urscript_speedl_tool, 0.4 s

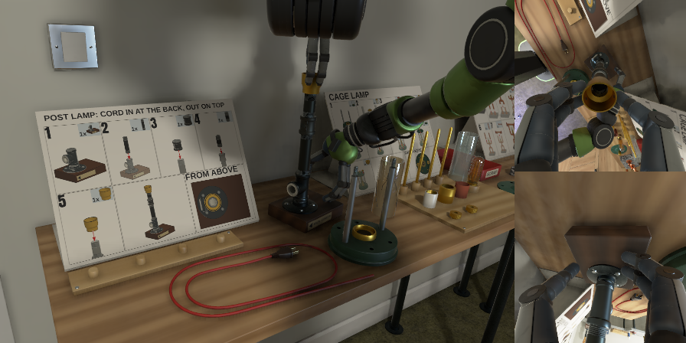R 170 389 899, -41 91 -10, 67 23 -71, 60, tips 0 -39 145, 12 38 146, -12 38 147. L 123 109 853, 0 100 0, -1 0 100, 38, tips 0 28 145, 12 -28 147, -12 -27 147. Base. Camera 451, 2 36 93, 100 -5 0

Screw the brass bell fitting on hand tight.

speedl(in_tool([0.000, 0.000, 0.000, 0.00, 0.00, 0.00]), a=5) # right
rq_move(116) # right
set_thumb([0.000, 0.000, 0.000]) # right
set_index([0.000, 0.000, 0.000]) # right
set_middle([0.000, 0.000, 0.000]) # right
speedl(in_tool([0.001, -0.002, 0.001, 0.00, 0.00, -1.15]), a=5) # left
rq_move(161) # left
set_thumb([0.000, 0.022, 0.002]) # left
set_index([0.000, -0.022, 0.002]) # left
set_middle([0.000, -0.021, 0.002]) # left
set_base([0.000, 0.000, 0.000])
